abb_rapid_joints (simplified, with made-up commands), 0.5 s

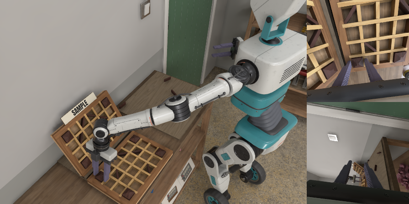R joints -5 47 -12 123 -61 35 -162, 420 -86 195, 42 91 0, 0 0 -100, 45. L joints 107 89 -133 37 -79 68 -123, 212 852 44, -7 20 -98, -95 -31 0, 48. Torso joints 329. Base. Camera -425 1073 1070, 57 -46 -68, -63 -78 0
T_ROB_R: MoveAbsJ [-5.3,46.6,-11.7,123.3,-60.5,34.7,-162.2], v10, fine, tool0;
T_ROB_R: g_MoveTo 44.7;
T_ROB_L: MoveAbsJ [107.0,88.6,-132.7,36.9,-79.4,68.2,-123.1], v10, fine, tool0;
T_ROB_L: g_MoveTo 47.7;
Set_torso [328.7];
Set_base [0.0,0.0,0.0];

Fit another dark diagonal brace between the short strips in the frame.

T_ROB_L: MoveAbsJ [111.7,90.8,-127.9,39.0,-87.6,73.4,-122.4], v40, fine, tool0;
